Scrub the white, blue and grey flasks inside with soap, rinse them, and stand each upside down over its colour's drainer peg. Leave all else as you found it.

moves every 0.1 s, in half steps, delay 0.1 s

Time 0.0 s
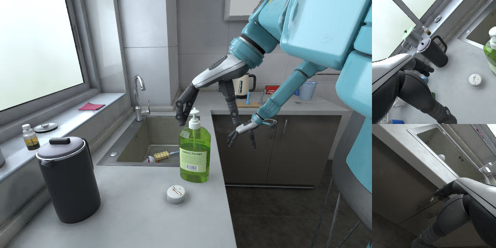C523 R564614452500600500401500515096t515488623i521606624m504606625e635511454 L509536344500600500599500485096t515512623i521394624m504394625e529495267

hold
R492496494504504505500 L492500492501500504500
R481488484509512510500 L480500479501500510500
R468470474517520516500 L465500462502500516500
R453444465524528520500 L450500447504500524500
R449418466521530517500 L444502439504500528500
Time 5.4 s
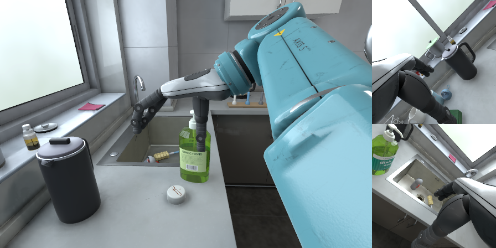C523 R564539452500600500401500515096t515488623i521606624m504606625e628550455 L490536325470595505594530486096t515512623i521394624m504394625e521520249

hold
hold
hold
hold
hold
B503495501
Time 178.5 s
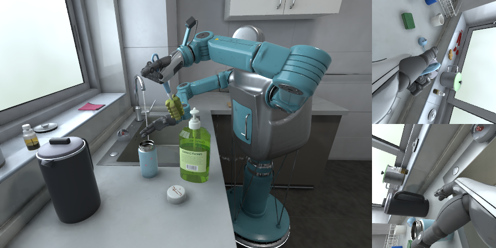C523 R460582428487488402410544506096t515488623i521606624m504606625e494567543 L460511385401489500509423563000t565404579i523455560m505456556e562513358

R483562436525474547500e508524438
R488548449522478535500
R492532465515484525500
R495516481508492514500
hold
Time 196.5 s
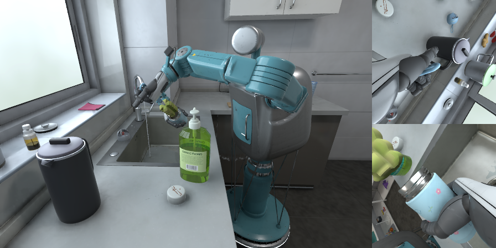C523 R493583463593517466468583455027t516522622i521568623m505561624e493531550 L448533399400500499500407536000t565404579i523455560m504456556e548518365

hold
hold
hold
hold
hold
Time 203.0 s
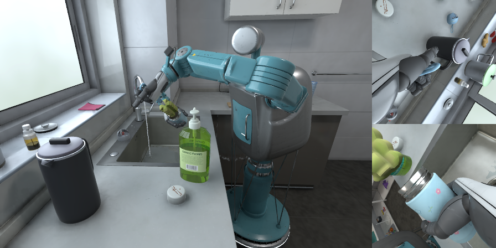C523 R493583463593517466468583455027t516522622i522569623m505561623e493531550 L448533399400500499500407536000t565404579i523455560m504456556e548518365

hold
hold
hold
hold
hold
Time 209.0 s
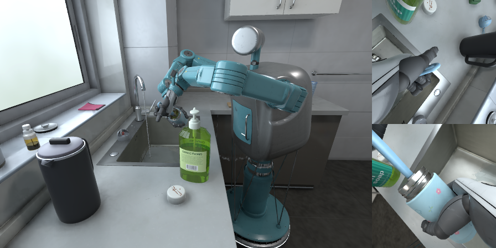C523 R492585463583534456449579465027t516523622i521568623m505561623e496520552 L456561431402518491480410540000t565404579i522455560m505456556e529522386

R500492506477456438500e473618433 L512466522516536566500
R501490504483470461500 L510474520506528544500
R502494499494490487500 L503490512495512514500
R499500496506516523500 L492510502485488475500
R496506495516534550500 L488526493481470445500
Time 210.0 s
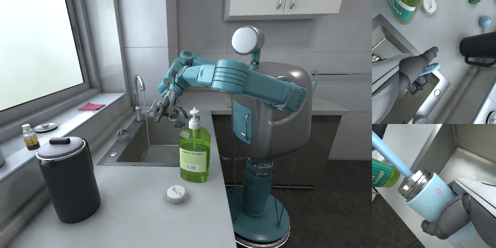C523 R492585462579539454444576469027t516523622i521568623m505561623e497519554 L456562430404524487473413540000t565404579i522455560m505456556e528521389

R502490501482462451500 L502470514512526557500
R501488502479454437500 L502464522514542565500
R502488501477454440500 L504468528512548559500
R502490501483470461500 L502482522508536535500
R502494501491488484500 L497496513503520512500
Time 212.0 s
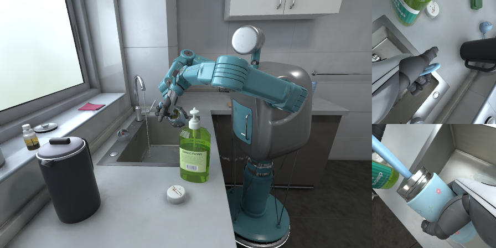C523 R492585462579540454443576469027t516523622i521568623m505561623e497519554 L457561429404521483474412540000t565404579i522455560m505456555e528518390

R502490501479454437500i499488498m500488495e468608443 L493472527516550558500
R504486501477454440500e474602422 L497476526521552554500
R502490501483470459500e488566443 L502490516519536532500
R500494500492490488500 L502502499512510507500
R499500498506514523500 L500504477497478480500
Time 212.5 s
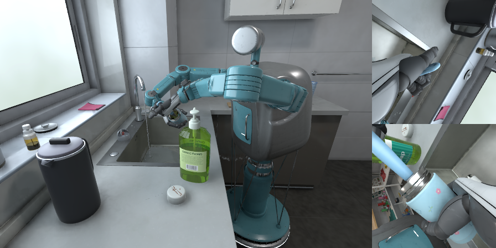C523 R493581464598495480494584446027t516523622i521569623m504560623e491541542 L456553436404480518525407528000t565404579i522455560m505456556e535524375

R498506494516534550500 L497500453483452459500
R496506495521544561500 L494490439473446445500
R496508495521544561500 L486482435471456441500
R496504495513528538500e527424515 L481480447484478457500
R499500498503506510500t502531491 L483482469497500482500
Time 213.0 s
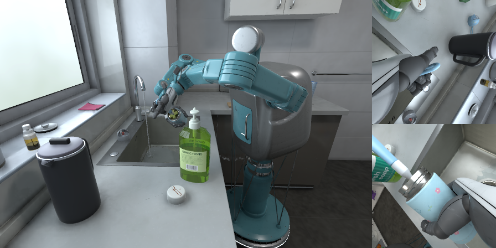C523 R492584462583535456449579466027t517522622i521569623m504560623e496523553 L454554423402514487481412543000t564404579i522455560m505456555e532515385

R502500501492482477500 L488490501513522517500
R505496505482464451500 L498500530527536544500
R504492507479456437500 L514506550531540560500
R504488505477456440500e475598426 L529510560530536562500
R503490503483470461500e488558441 L531510554516522543500
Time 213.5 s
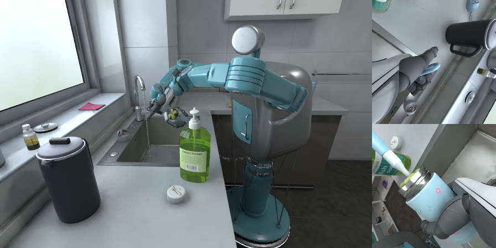C523 R493583463592517466468584455027t516522622i521569623m504560623e492535549 L452551424400502502499407536000t564404579i522455560m504456555e537520375

R502496499495490489500 L520510536500504516500
R499502498508516523500 L504504505485482481500
R498506494518536551500 L489506476474466451500
R496506493522546565500 L480498450474460435500
R496508495521544561500t502531491 L478494435480462433500
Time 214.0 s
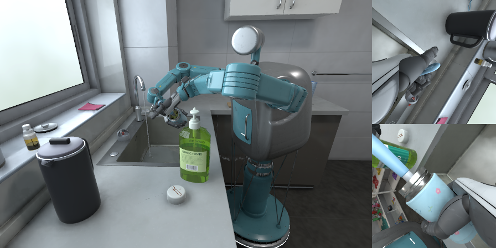C523 R493583463594512469474584453027t516522622i521569623m504560623e492534548 L455554431400493504508408537000t564404579i522455560m504456555e533521379

R497504497513528538500e527424515 L483490445492476455500
R498500501503508512500 L488488464506494484500
R501498504494482477500 L496490493518514522500
R504496505484464450500 L507494525525528553500
R504492505479456437500 L521498552523536568500
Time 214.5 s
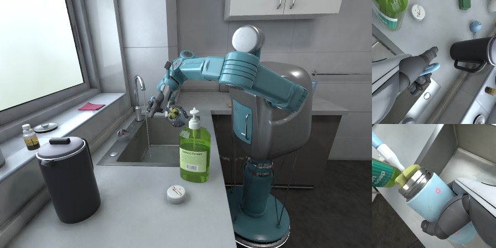C523 R492584462584534457450579465027t516522622i521569623m504560623e495523553 L452552420402518490480410540000t564404579i522455560m504456555e534517381

R504488505477456440500 L529500569516538566500
R503490503483470461500 L526506563505528542500
R502498501495492489500e497512482 L515514546497510511500
R499502498509516525500 L504522513492484477500
R498506494518536551500 L499530488489460451500
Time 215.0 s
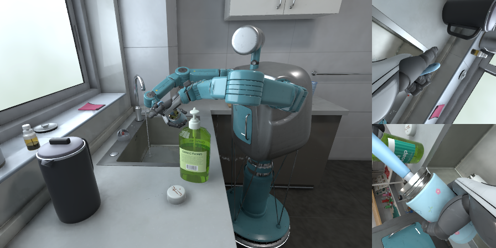C523 R493581464598493481495584445027t514522622i521569623m504560623e491542542 L457552434404476515527408530000t564404579i522455560m505456555e535525375

R496506493521546563500 L501528481481452439500
R496506495521544561500e534388540 L503524487477456438500
R495502495513526540500 L499516496484476457500
R497498497504506513500 L497510505497498480500
R500498500492482477500 L492502510514520515500
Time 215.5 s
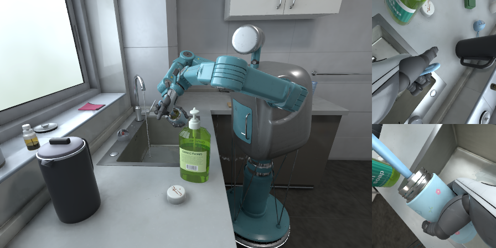C523 R492585462580539454444577468027t514522622i521568623m504560623e497520554 L456559430403520484475414544000t564404579i522455560m505456555e528519391

R501490502482464451500 L494490514527536544500
R501488504479454437500e468608443 L504480513532540562500
R503486503477456440500e475596424 L512474513530536562500
R502490501483470461500 L515478510516520543500
R501494502492490488500 L512488505498502517500
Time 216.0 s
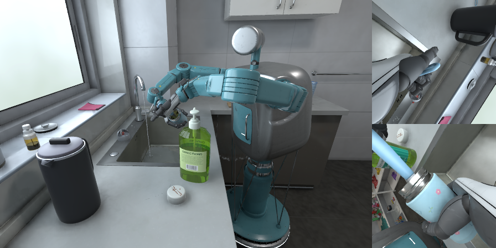C523 R493582464597500476487585448027t514522622i521568623m504560623e491539545 L456555434402484512519406527000t565404579i522455560m505456555e534526375

R499500498506516521500 L502504499485480481500
R496506495518534549500 L494518493474466451500
R495506495521544563500e527394559 L495526489474460435500
R496506493521544561500 L499530488478462434500
R496502495513528540500 L500526492492476455500
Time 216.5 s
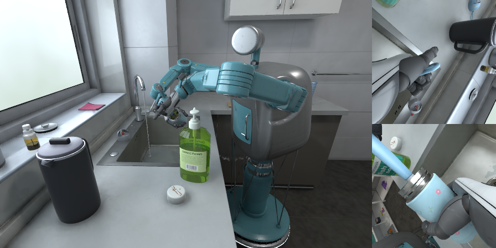C523 R493584463589524462461582459027t514522622i521569623m504560623e494529552 L456557432400505497494409542000t565404579i522455560m505456555e530521384

R497498497503506512500 L501516498506492484500
R498496501492482477500 L501500502518510520500
R502492501482464451500 L503482510524526551500
R503490503477454438500e468606443 L509470516523534568500
R503488503477454440500t505531491m500489496e476596421 L512466520516536566500
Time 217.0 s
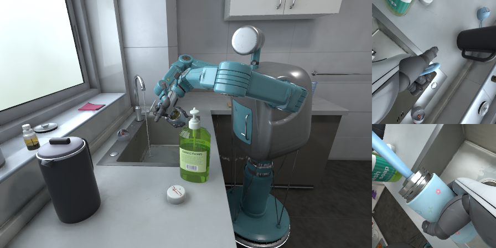C523 R493584463589523462461582459027t514522622i521568623m504560623e494529552 L456559431400507497493407536000t565404579i522455560m505456555e531522383

R501488502483470461500 L509474518505528542500
R502492499491488484500 L504488515496514516500
hold
R500498500 L501500504498500501500
L500502500
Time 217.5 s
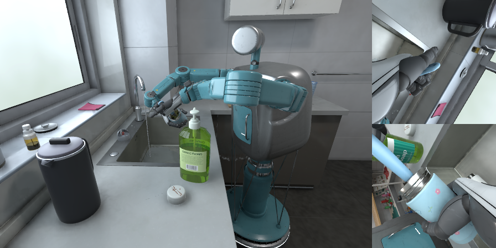C523 R494581465598493481495584445027t515522622i521569623m503560623e491542542 L457552436404476517528409530000t565404579i522455560m505456555e535526375

hold
hold
hold
hold
hold
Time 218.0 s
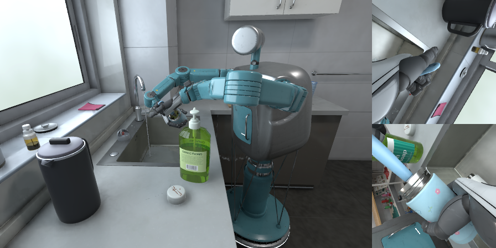C523 R493581465598493481495584445027t515522622i521569623m503560623e491542542 L457552436405475517529409530000t565404579i522455560m505456555e535526375

R498502494509516525500 L494516493490484472500
R498506492518536551500 L488530487482468443500
R496504495520546565500e529390567 L494534485483458432500
R495506495519544561500 L503536481486456435500
R495502495513526540500 L508526483495466458500
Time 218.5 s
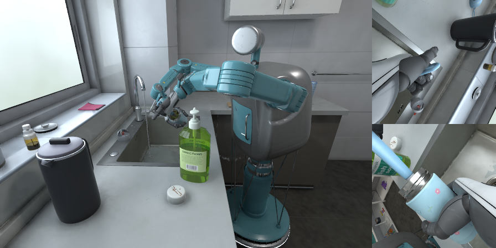C523 R493584463589524462460582459027t515522622i521569623m503560623e494529552 L455558433400507499493409540000t565404579i522455560m505456555e530521384

R497498497503506512500 L510510491503482489500
R499496498492482477500 L507488504509506526500
R504492499482464451500 L504472515511528555500
R503488503479454437500e468608443 L503466524514542567500
R503486503477454438500e476598421 L504468528513546561500
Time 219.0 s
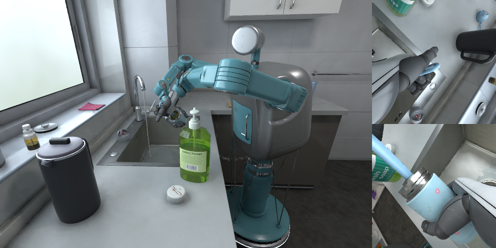C523 R493584463589524462461582459027t515522622i521569623m503560623e494529552 L456558431400505495494408538000t565404579i522455560m505456555e531521384

R502488501483470459500e488562441 L502482522508536535500
R502494499492490488500 L497500511504516505500
R499500498506516523500 L495518495496488472500
R498506494516534550500 L493530483490466447500
R496506493521544563500 L502534477484452436500
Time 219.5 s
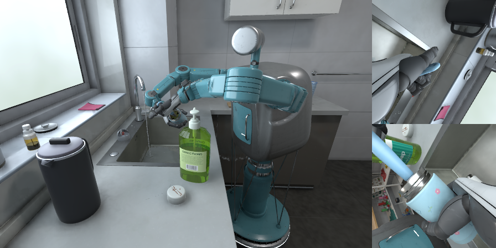C523 R493582464597501476486585448027t515522622i521569623m503560623e491539545 L456554435402485515519407531000t565404579i522455560m505456555e534523376

R494506493521542561500e533388537 L512530476485448440500
R495502495511528539500e527424513 L514514484488462464500
R499498496503508512500 L510498497492484494500
R499496498494482477500 L501484512499514525500
R502490499482462451500 L494472522507538550500
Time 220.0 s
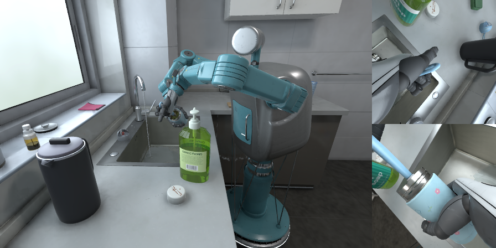C523 R492585463579540453443576469027t515522622i521569623m503560623e497520554 L457561429404521483474412540000t565404579i522455560m505456555e528518390

R505490503477454438500 L495472528516550558500
R503488503477454440500e477600425 L499478527521552552500
R502488501483470459500e490562441 L502490516519534532500
R502492499492490488500 L501500498512510507500
R499500498506516521500 L495502472496480478500
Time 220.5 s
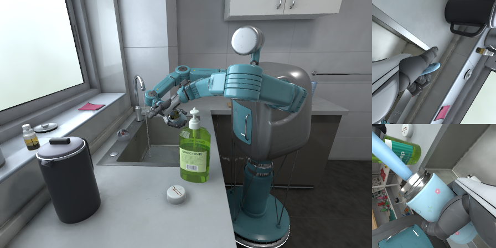C523 R493581464598495480494584446027t515522622i521569623m503560623e491542542 L456553436404480518525407528000t565404579i522455560m505456555e535523375

R496506495514532544500 L487492445483462459500
R499502496512524536500t503531491 L483468430485470467500
R501500498504510515500 L476448421
L470442413
L469438411
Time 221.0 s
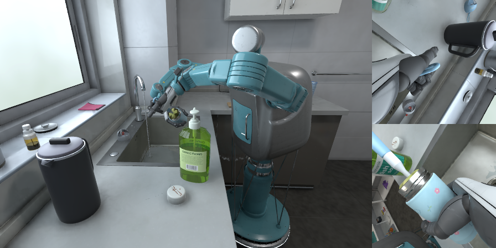C523 R493583463592517466467583455027t516522622i521569623m503560623e493532550 L452549422400500501500407537000t565404579i522455560m504456555e538516376

L469432411
L470432413
L480458441
hold
L500498500
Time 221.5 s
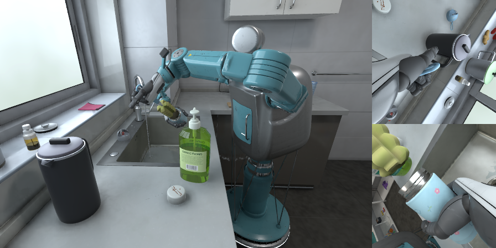C523 R493583463592517466468583455027t515522622i521569623m503560623e493532551 L444533400400500501500407537000t565404579i522455560m504456555e546515368

Rt501531491
hold
hold
hold
hold
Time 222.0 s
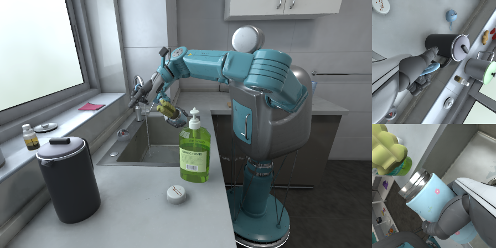C523 R493583463592517465468583455027t514522622i521569623m503560623e493532551 L444533400400500501500407537000t564404579i522455560m504456555e547514368

hold
hold
hold
hold
hold
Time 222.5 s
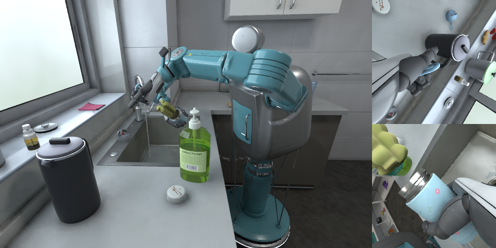C523 R493583463592517465468583455027t514522622i521569623m503560623e493532551 L444533400400500501500407537000t564404579i522455560m504456555e547514368

hold
hold
hold
hold
hold
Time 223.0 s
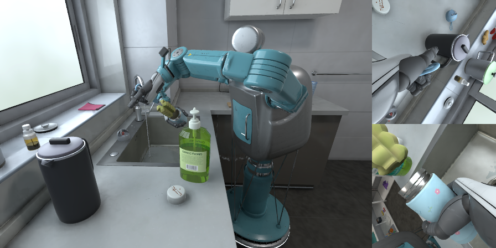C523 R493583463592517466468583455027t514522622i521569623m503560623e493532551 L444533400400500501500407537000t564404579i522455560m504456555e547515368

hold
hold
hold
hold
hold
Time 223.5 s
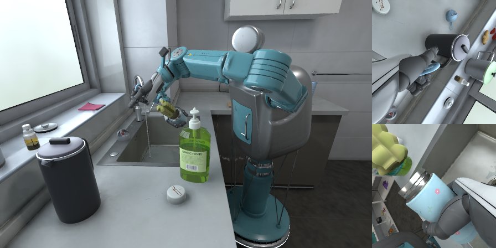C523 R493583463592517466468583455027t514522622i521569623m503560623e493532551 L444533400400500501500407537000t564404579i522455560m504456555e547514368

hold
Rt504531491
hold
hold
hold
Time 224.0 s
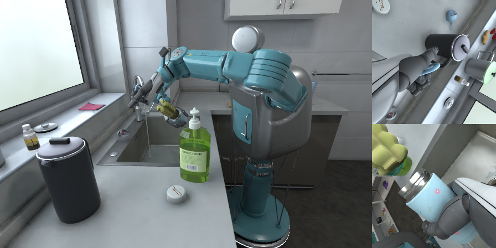C523 R493583463592517465468583455027t514522622i521569623m503560623e493532551 L444533400400500501500407537000t564404579i522455560m504456555e547514368

hold
hold
hold
hold
hold
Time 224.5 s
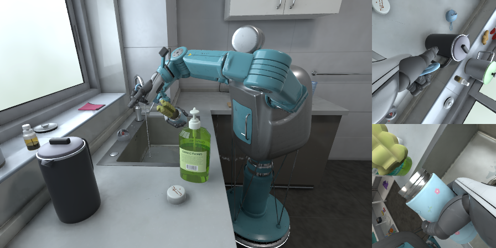C523 R493583463592517465468583455027t514522622i521569623m503560623e493532551 L444533400400500501500407537000t564404579i522455560m504456555e547514368

hold
hold
hold
hold
hold
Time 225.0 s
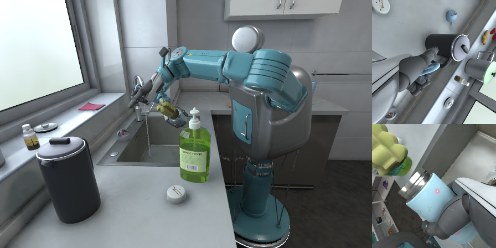C523 R493583463592517465468583455027t514522622i521569623m503560623e493532551 L444533400400500501500407537000t564404579i522455560m504456555e547514368

hold
hold
hold
hold
hold
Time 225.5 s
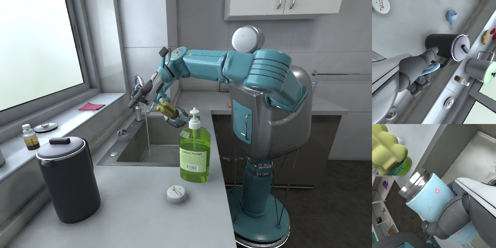C523 R493583463592517465468583455027t514522622i521569623m503560623e493532551 L444533400400500501500407537000t564404579i522455560m504456555e547514368

hold
hold
hold
hold
hold
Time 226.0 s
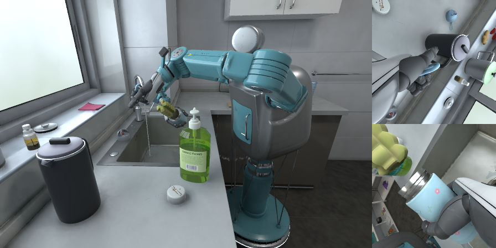C523 R493583463592517465468583455027t514522622i521569623m503560623e493532551 L444533400400500501500407537000t564404579i522455560m504456555e547514368

hold
hold
hold
hold
hold
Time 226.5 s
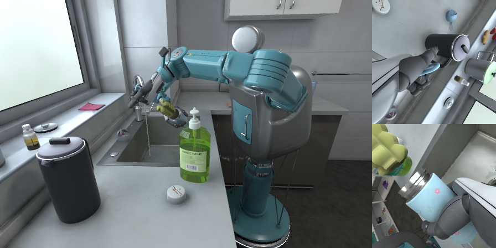C523 R493583463592517465468583455027t514522622i521569623m503560623e493532551 L444533400400500501500407537000t564404579i522455560m504456555e547515368

hold
hold
hold
hold
hold
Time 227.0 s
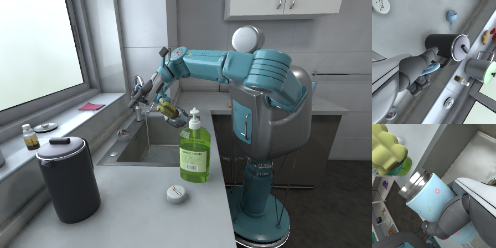C523 R493583463592517465468583455027t514522622i521569623m503560623e493532551 L444533400400500501500407537000t564404579i522455560m504456555e547514368

hold
hold
hold
hold
hold
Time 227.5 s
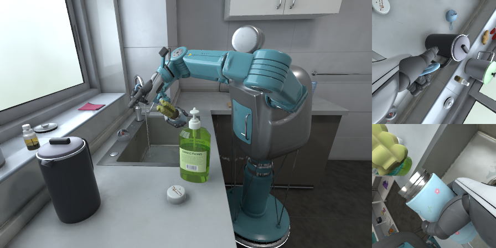C523 R493583463592517465468583455027t514522622i521569623m503560623e493532551 L444533400400500501500407537000t564404579i522455560m504456555e547514368

R489512505496508507500 L500488485
R476528511490518515500 L498474471
R462544519482528524500e511516555 L498458455
R453554523477536529500 L497450445
R445564527474542534500 L497446437
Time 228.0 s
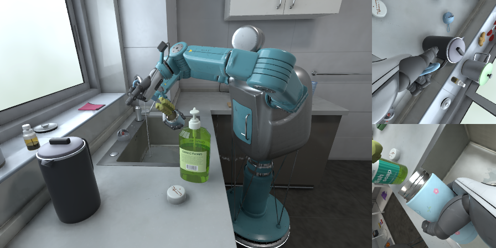C523 R488588464586523454454576453026t514522622i521569623m503559623e494534557 L444528395400500501500407537000t564404579i522455560m504456555e549514366

R445566526473544537500 L498446440e517488493
R447566525475544536500e530580564 L499458451e514486498
R450562522476540534500e533592553 L499468465
R461550517480532526500e531586539 L499484482
R473534514486524518500e527568524
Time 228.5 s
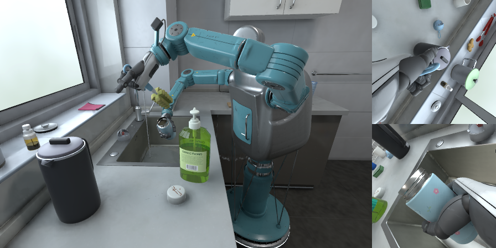C523 R473606470553530421419546463026t514522622i521568623m503559623e501552574 L443517381400500501500407537000t564404579i522455560m504456555e553512364

R486518508492514510500
hold
hold
R499500498
hold
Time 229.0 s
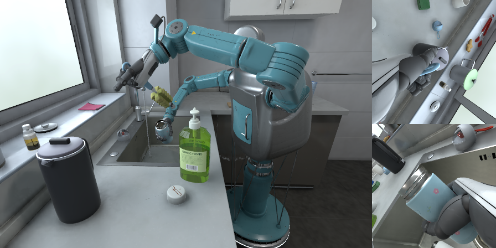C523 R468610471541528413412536470026t514522622i521568623m503559623e505562578 L443516380400500501500407537000t564404579i522455560m504456555e553511364

hold
hold
L500500500
hold
hold
